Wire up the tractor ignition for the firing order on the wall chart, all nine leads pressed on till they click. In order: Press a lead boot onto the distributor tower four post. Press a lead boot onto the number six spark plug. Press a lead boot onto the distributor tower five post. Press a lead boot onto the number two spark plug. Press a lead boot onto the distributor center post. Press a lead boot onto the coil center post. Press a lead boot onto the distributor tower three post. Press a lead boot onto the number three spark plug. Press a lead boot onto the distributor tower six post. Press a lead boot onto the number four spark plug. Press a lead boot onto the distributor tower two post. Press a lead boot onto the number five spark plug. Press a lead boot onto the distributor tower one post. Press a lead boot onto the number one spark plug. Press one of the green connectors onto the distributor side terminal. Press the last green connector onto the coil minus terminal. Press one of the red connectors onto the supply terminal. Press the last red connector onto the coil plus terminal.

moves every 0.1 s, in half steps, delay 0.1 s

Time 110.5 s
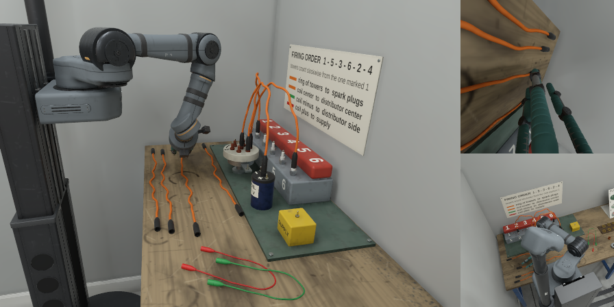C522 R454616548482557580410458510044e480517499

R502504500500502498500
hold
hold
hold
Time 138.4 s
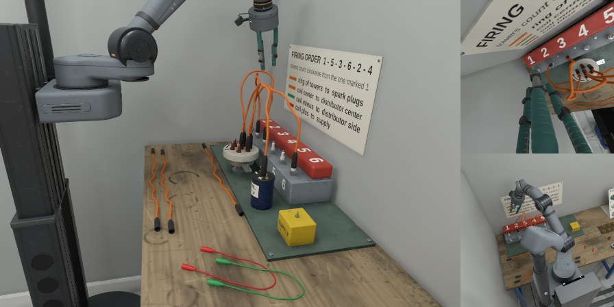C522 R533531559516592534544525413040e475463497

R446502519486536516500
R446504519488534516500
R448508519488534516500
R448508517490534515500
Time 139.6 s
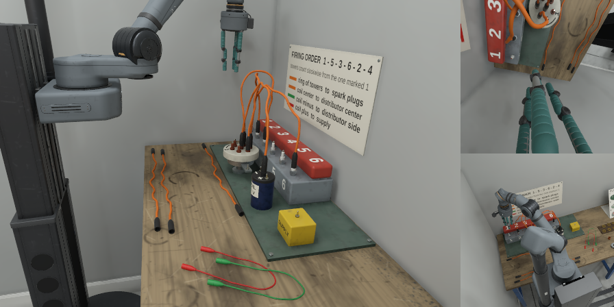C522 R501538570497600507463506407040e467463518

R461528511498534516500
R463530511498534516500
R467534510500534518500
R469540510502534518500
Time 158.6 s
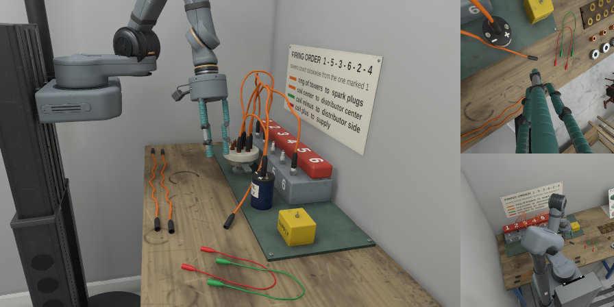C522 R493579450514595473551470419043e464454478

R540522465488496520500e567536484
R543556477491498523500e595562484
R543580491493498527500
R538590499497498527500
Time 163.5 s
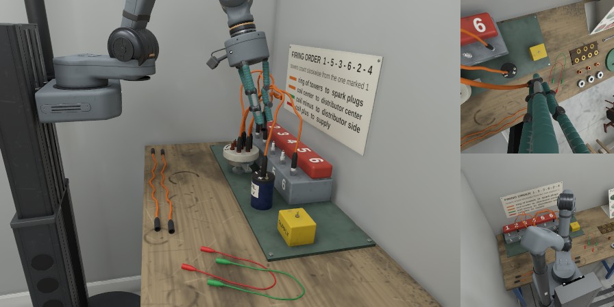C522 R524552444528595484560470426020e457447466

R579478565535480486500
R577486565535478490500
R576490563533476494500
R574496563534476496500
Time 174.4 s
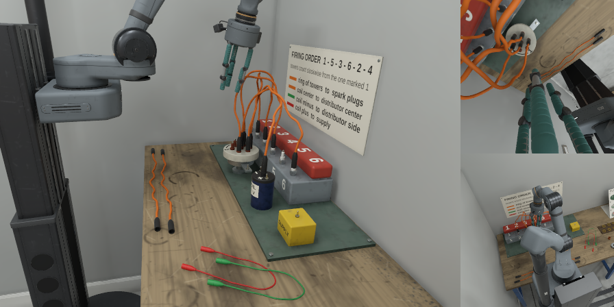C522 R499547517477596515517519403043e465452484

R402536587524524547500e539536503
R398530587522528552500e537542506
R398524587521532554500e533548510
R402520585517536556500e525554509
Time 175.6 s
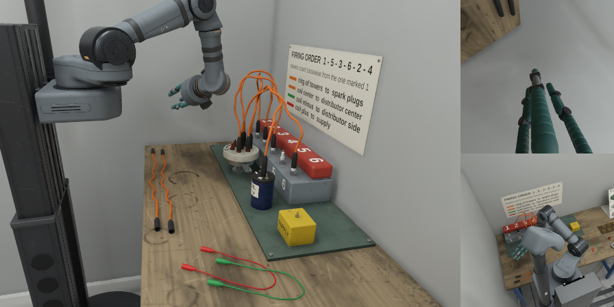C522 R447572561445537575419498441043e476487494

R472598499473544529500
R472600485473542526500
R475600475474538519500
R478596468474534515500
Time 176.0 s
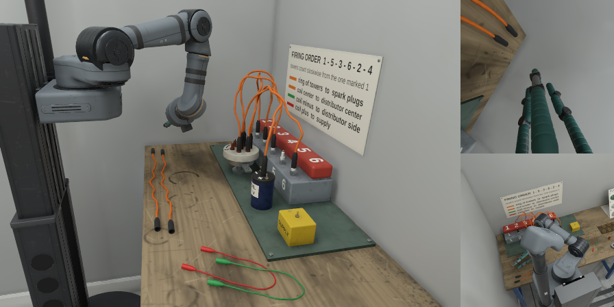C522 R441593561462541583408471473043e473502502

R481588464475530511500
R483576464479524509500
R486562467481520506500
R488548471484516504500
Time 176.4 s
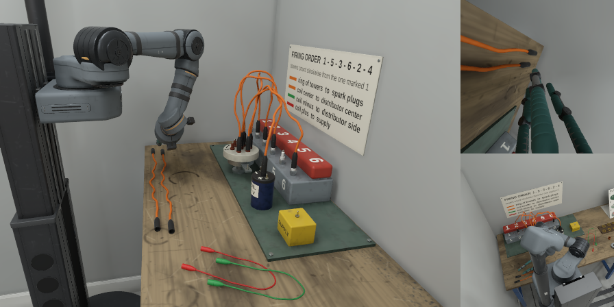C522 R437611553475552582408460497043e466515507

R491532479490510501500
R495518489494504501500
hold
hold
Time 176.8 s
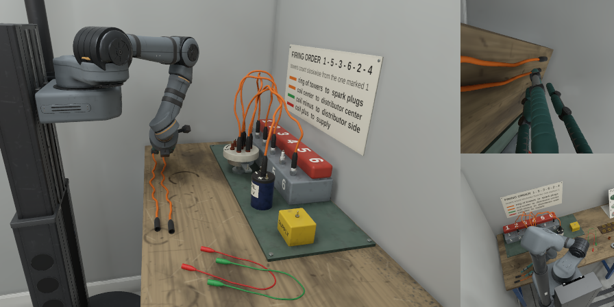C522 R435617550480557580409459506043e462521510

hold
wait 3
R502500498
Re467472429
Re465472432
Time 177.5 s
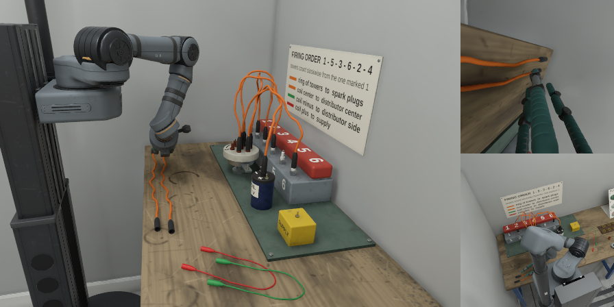C522 R435617550479557580409459506043e463520510

Re463472432
Re463472432
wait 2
R496504517500502500490
R490508533
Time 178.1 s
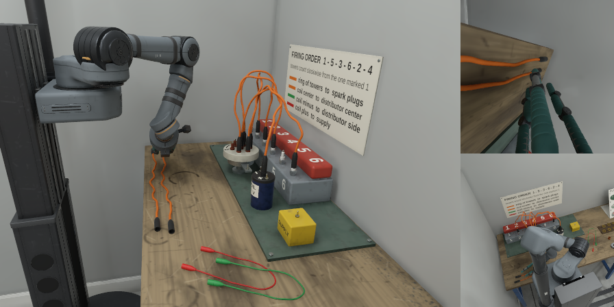C522 R435617549479557580409459506043e463520510

R487514542498500500500
R489520544
R491524539
R490524533
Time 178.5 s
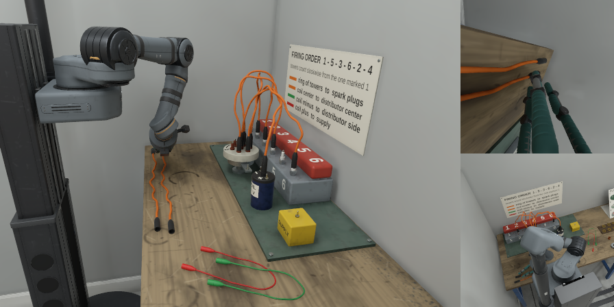C522 R433619557479557579409459506033e457522518

R493520525
R496516517
R499508508
hold
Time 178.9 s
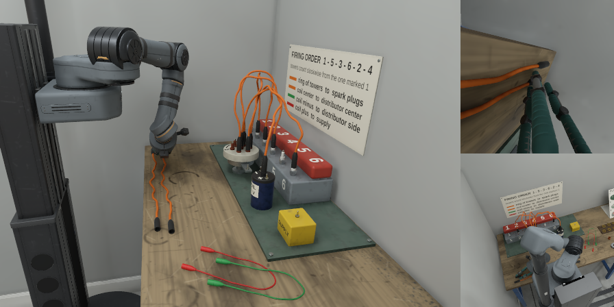C522 R431624563479557579409459506033e453526523

R498502502500500500477
hold
hold
hold
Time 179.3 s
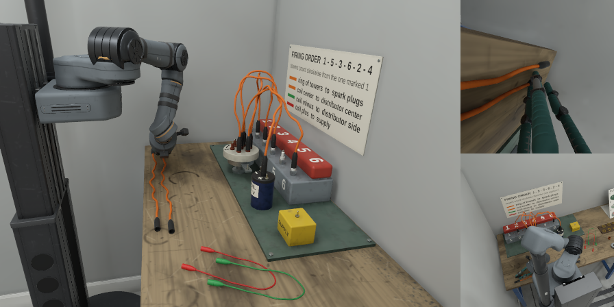C522 R431624563480558579409459507030e452526523

hold
hold
hold
hold
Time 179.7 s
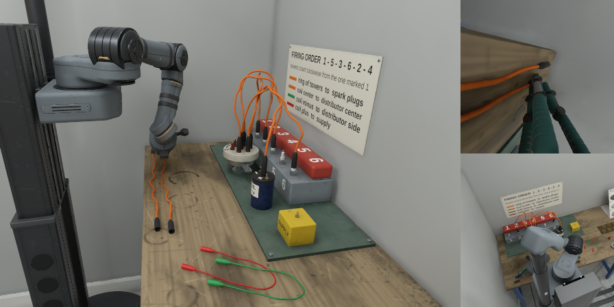C522 R431624564480558579409459507021e452526523

hold
hold
R500476500
R504450500498498498500
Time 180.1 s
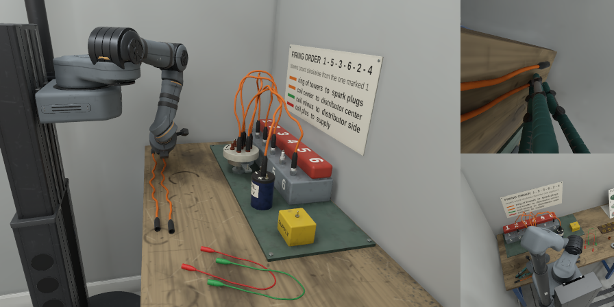C522 R431624564480558579409459507020e452526523

R521430493492492499500
R542420485486486500500
R558418477478480503500
R563422474474476505500
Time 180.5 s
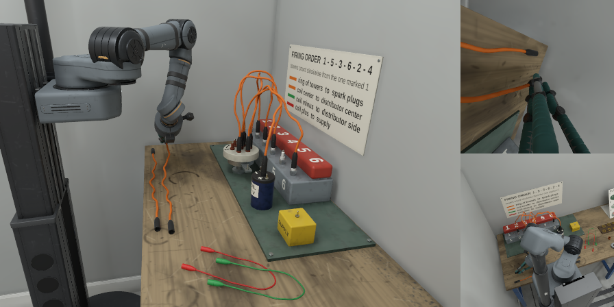C522 R437608561475564573408460504020e460508522

R561434474473476507500
R557448475471476508500
R553462473468474506500
R551470476468474502500
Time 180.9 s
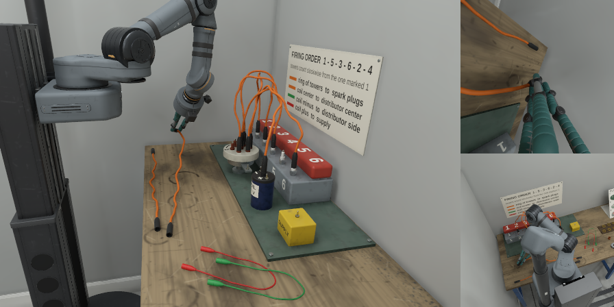C522 R450595556460575553411455496020e476483514

R547476476469474498500
R543480477469474494500
R541484475470476488500
R539488475472476483500
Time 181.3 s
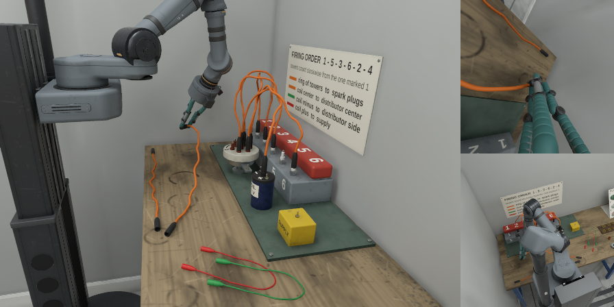C522 R459590550455585527411456489020e479472516

R535490475473476479500
R535492475475476475500
R533492476478478470500
R534494478480478470500
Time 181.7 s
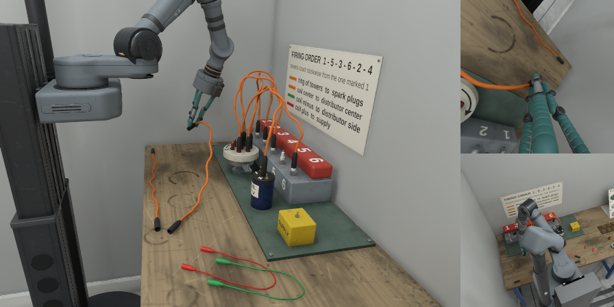C522 R466588546464593507408466482020e473467520

R534494478482480468500
R536494479482482466500
R536494481484482466500
R536494481486482465500
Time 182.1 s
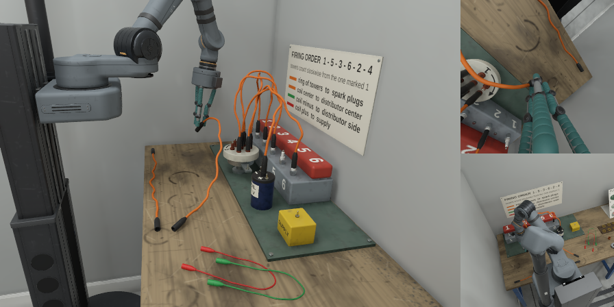C522 R474586540489599490405487471020e465462524

R540492481485484464500
R544492482485486464500
R552492483485486464500
R558494483485486464500
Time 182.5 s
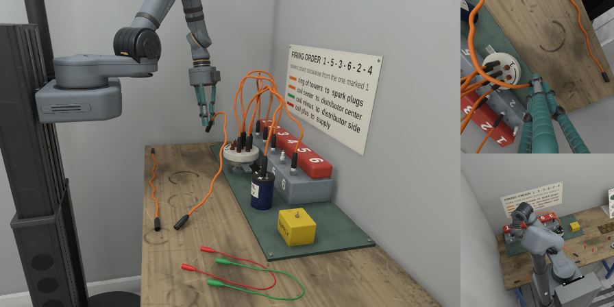C522 R483584536515597481408507461020e458460527

R568494483483488462500
R577494486483488464500e500534514
R577498490486488467500e505538505
R569504489489490473500e508544499
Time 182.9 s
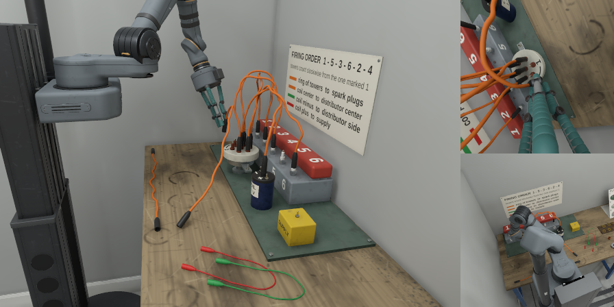C522 R497583533541587473416524451020e457464530

R543516493492494483500e505542495
R516524498e504538500
R502518502
hold
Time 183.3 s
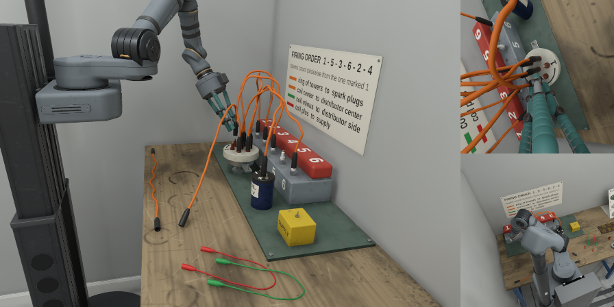C522 R504586532550581470420530447020e458473530

hold
hold
R498506500
R496512502
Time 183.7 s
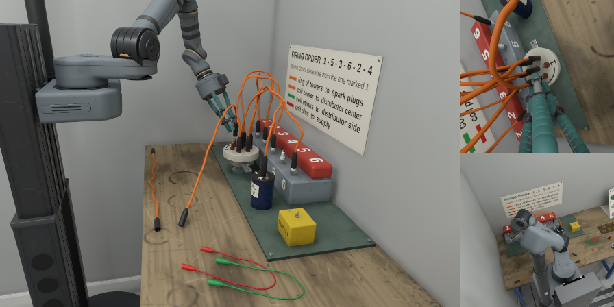C522 R504587532550581471420530447020e458473530

R498518502
R500520500
R500516498
R502508498
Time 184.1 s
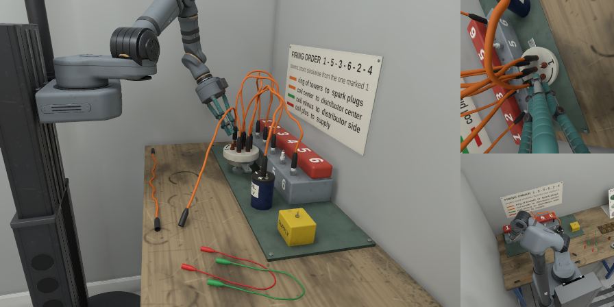C522 R504591532550581470420530447020e458477531

R500504500e499506490
R500504502e499506490
R498506502e497508494
R498508500e497508492
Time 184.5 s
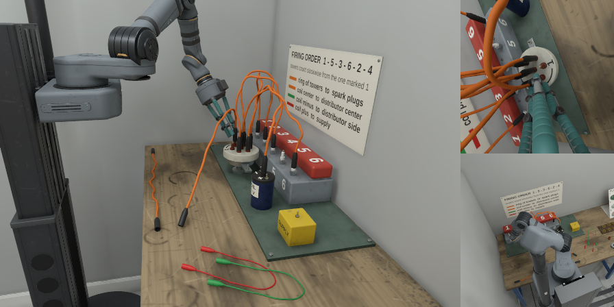C522 R504592532550581470420530447020e458479530

Re499506494
hold
R500500500
hold
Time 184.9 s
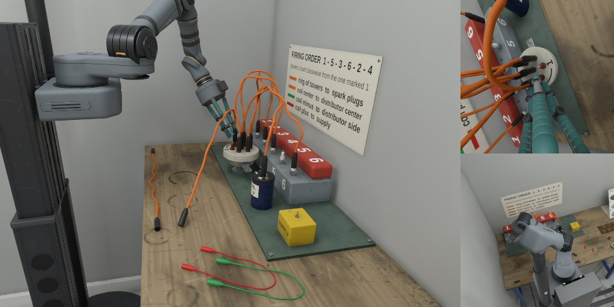C522 R504593532550581470420530447020e458480529

hold
hold
hold
R502508500
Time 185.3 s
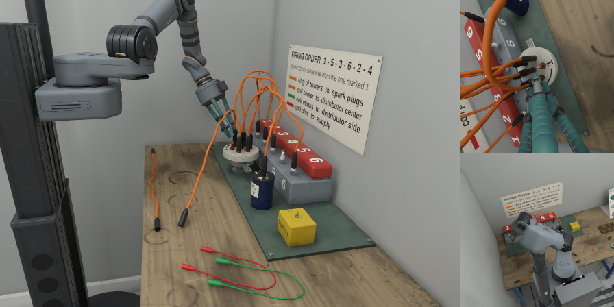C522 R504593532550581471420530447020e458480529

R502516498
R504522498e503518496
R507522495e505522491
R506526497e505522495
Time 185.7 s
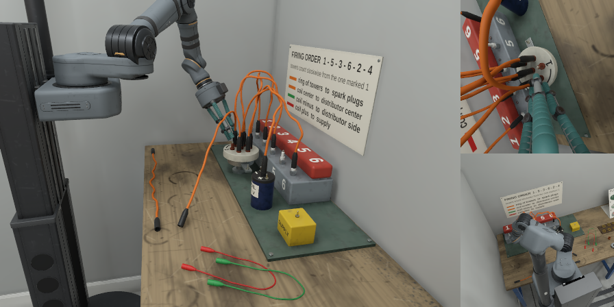C522 R504595532551581470421530447020e458482529

R506526497e503522496
R504524498e503520490
R503524496
R505522495
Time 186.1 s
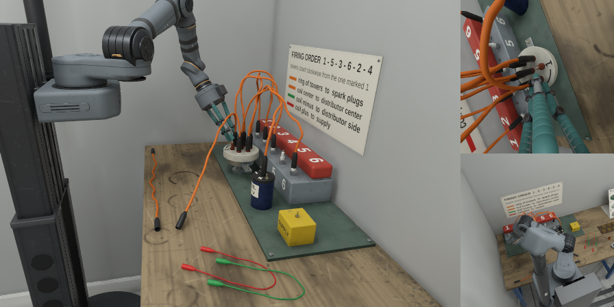C522 R504596532552580470421531447020e458485528

Re509512489
R504516498
R500512498
R498506500e500500486
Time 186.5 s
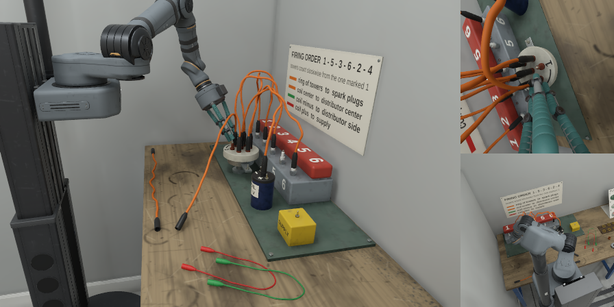C522 R505596532552580470421531447020e457486527

R496500500e498502482
Re499500490
hold
R496500500500500502500
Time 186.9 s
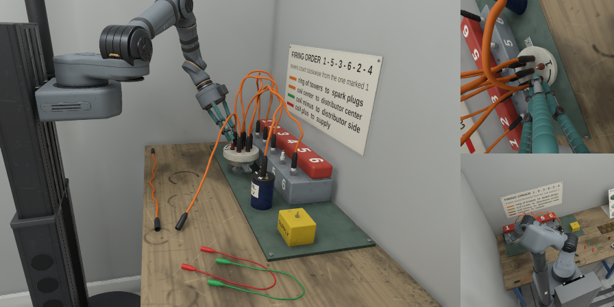C522 R505596532550581471421530447020e457486525

hold
R496500500500500502510
R496500500500500500509
hold
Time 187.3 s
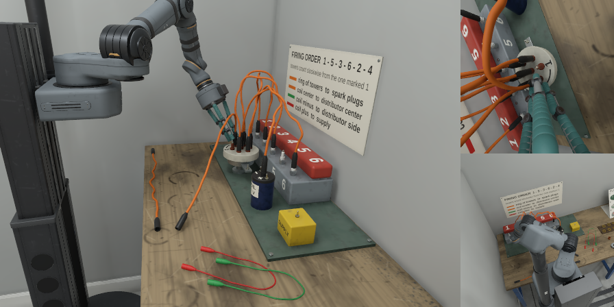C522 R504596532550582471420530447023e457485524

hold
R500498500
R491482507
R475464511500500502500e478474487
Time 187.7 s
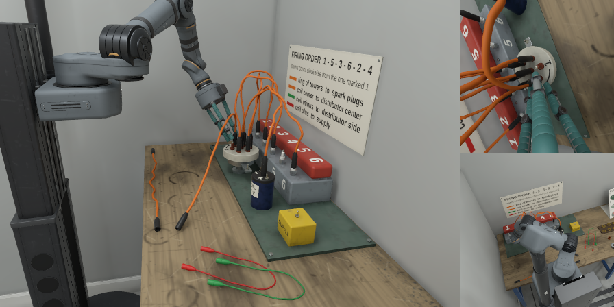C522 R504595532550582471420530447030e457485525

R454446504503492508500e467450462
R436436488505482511500
R426432473506476517500
R425438463503474522514
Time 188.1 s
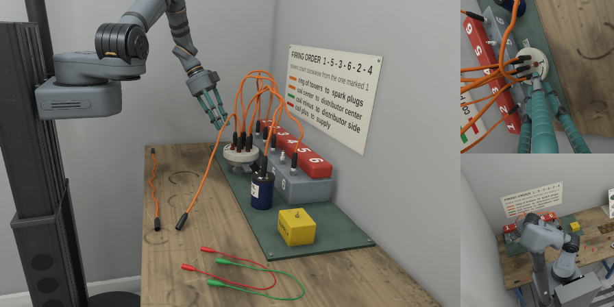C522 R493583532548585478424527441030e450475517

R434446456499472524500
R445458446497472525500
R460472434495472525500
R471482429491472525500
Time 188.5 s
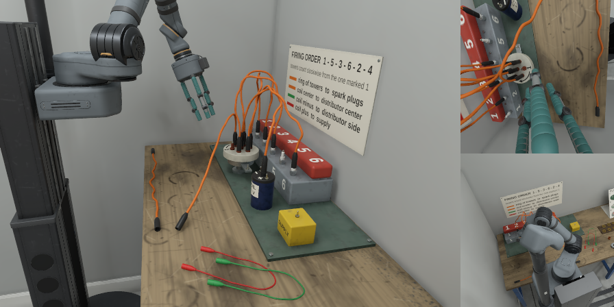C522 R480572522537592487435516426044e443458500

R483492430489472526500
R489496431487470524500
R496500432487470522500
R498502432487470522500
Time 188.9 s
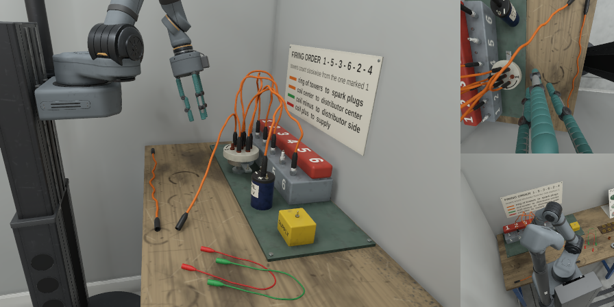C522 R476570507524596486452500412044e444451487

R500506432488470520500e514500466
R502506431488470520500e511502462
R504506431490468519500e511504460
R506508433494466519500e513504462
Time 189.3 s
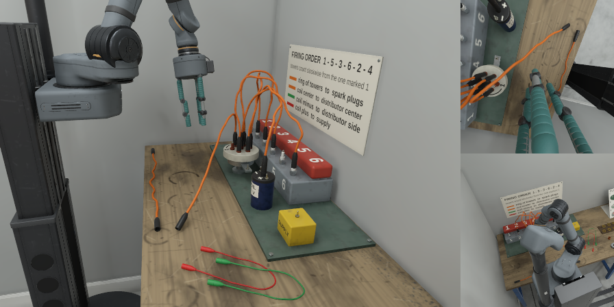C522 R476571494515597483470488405044e447450479

R506512433496466519500e516502464
R506512433498466518500e515504462
R506514433500468518500e517508460
R504516431500468518500
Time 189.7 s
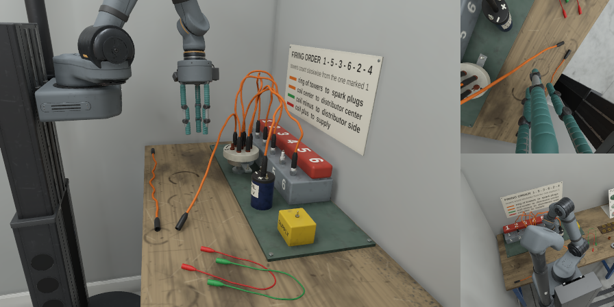C522 R478574477504598483500483402044e450451471

R501518429500466518500
R501522427500466518500
R501530423500466518500
R496538422498466518500
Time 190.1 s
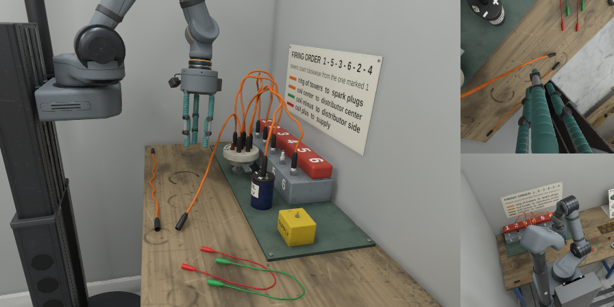C522 R479578462495598483526485405044e456453463

R488552421496466515500
R482564422496468513500
R475572429495472509500
R477574440495476505500
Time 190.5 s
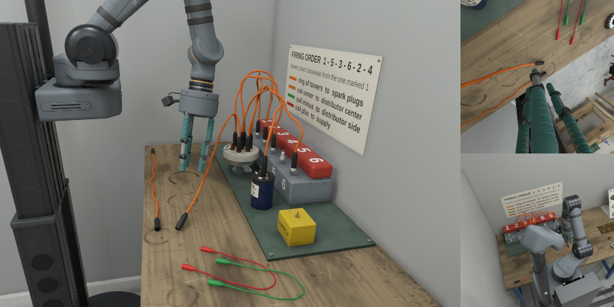C522 R476591444488597479549488414044e467461456

R483570464496482502500
R494562485496490500500
R502548498498494498500
R502532504
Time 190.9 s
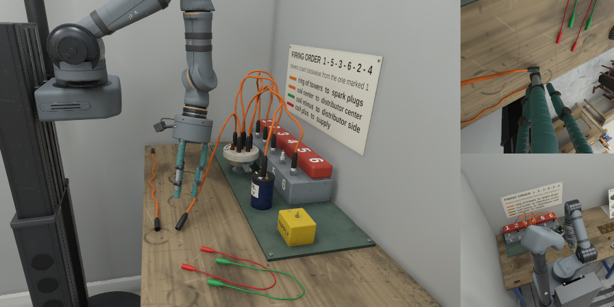C522 R473605437488596475559486420044e472475453

R502516504500500498500
hold
R500500500
hold
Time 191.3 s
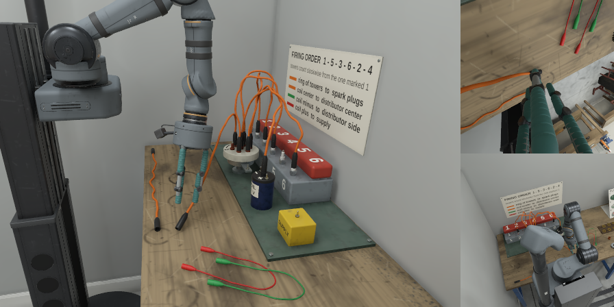C522 R473608438489596475559486420044e472479454

R498502498500500500490
R495514491
R494528483
R491538479498500500500
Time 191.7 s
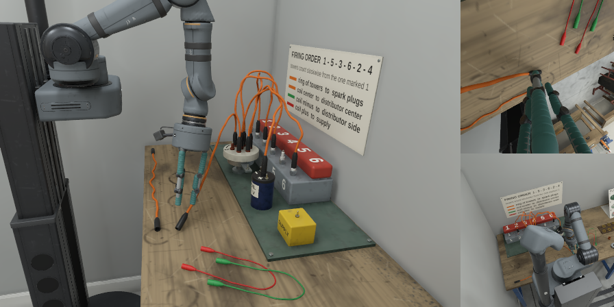C522 R473610437489596474559486420033e472481454

R491542479
R494542483
R497540488500500500500
R497534494
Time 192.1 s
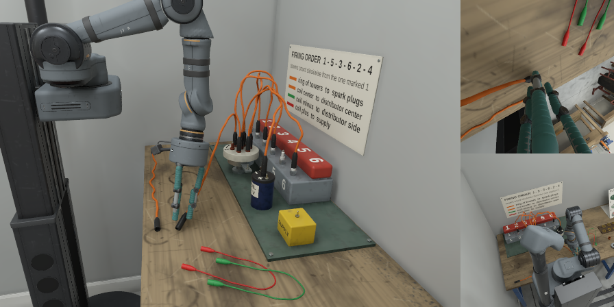C522 R471619433488596474559485420034e472489451

R500524496
R500512498
hold
hold
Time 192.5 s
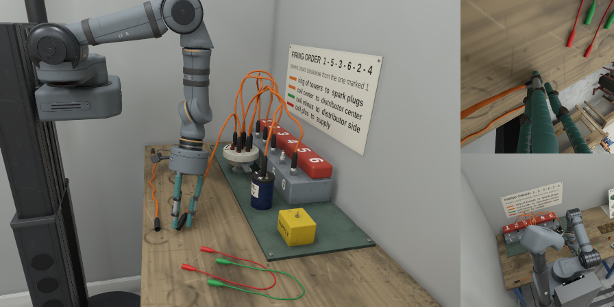C522 R471624432488596474559485420034e472495450

R500500500500500500477
R500500500
hold
hold
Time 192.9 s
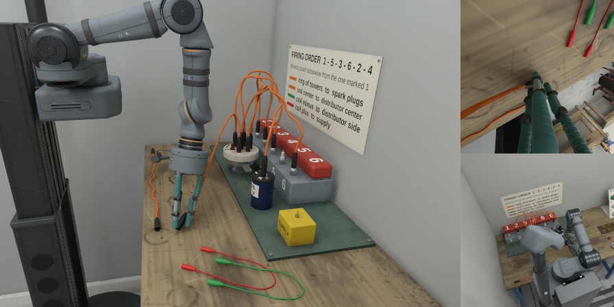C522 R471624432488596474559485420026e472495450

hold
hold
hold
hold
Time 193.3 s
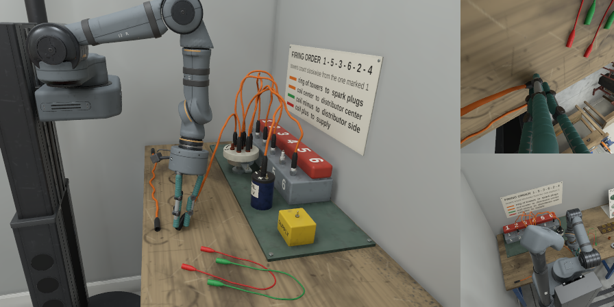C522 R471624432488596474559485420020e472495450

hold
hold
R513478506501500496500
R528454515503502492500
R544440529509504489500
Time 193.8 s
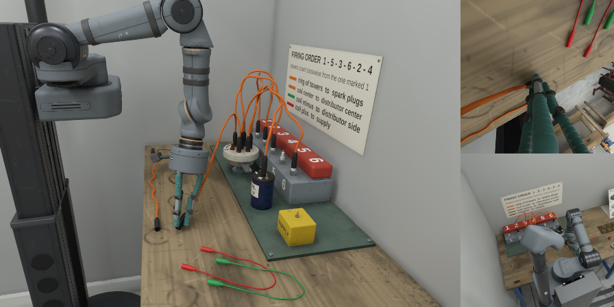C522 R471623432488596474559485420020e471493450

R556436544514508486500
R561438557518512484500
R563446567522512483500
R562454575524514483500
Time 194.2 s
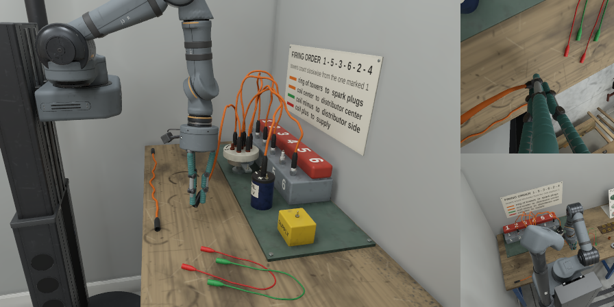C522 R481610439497598482554486417020e470479450

R560460579526516483500
R558466581528518482500
R556470582528518482500
R556474582528518484500
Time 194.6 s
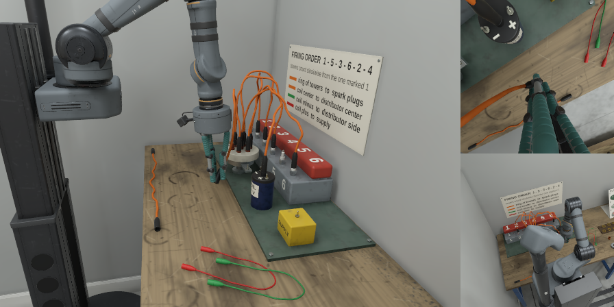C522 R496600458511599502541497409020e473469453

R556476578528518484500
R555478574526520483500
R557478570526522483500
R556480562526522483500
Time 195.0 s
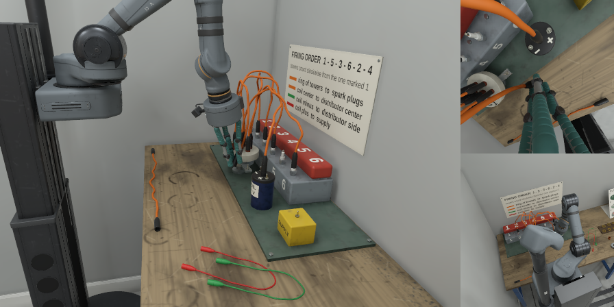C522 R508594475524595519528512405020e476467458

R559482557524522481500
R563482551522522479500
R564480543518524480500
R562478533515526478500
